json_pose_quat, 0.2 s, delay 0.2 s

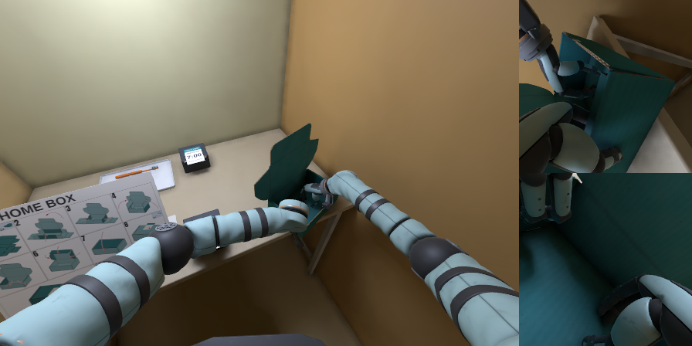R 595 -215 815, 0 0 -100, 77 64 0, 26, tips 13 19 105, 18 58 105, 4 57 105. L 507 -94 847, 28 43 -86, -73 67 10, 4, tips 16 -35 103, 20 -51 104, 4 -52 103. Base. Head -2 40. Camera 107 -2 1441, 73 -3 -69, -3 -100 0
{"right": {"position": [0.595, -0.215, 0.815], "rotation": [0.001, 0.425, 0.905, -0.001], "gripper": 0.026, "thumb": [0.013, 0.019, 0.105], "index": [0.018, 0.058, 0.105], "middle": [0.004, 0.057, 0.105]}, "left": {"position": [0.507, -0.094, 0.847], "rotation": [0.220, -0.375, 0.888, 0.149], "gripper": 0.004, "thumb": [0.016, -0.035, 0.103], "index": [0.020, -0.051, 0.104], "middle": [0.004, -0.052, 0.103]}, "base": [0.000, 0.000, 0.000], "head": [-0.034, 0.695]}

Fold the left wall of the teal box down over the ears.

{"right": {"position": [0.593, -0.217, 0.802], "rotation": [0.001, 0.423, 0.906, 0.000], "gripper": 0.011, "thumb": [0.009, 0.024, 0.104], "index": [0.018, 0.056, 0.105]}, "left": {"position": [0.508, -0.097, 0.848], "rotation": [0.228, -0.382, 0.887, 0.127], "gripper": 0.000, "thumb": [0.019, -0.062, 0.087], "index": [0.017, -0.035, 0.097], "middle": [0.004, -0.047, 0.101]}}
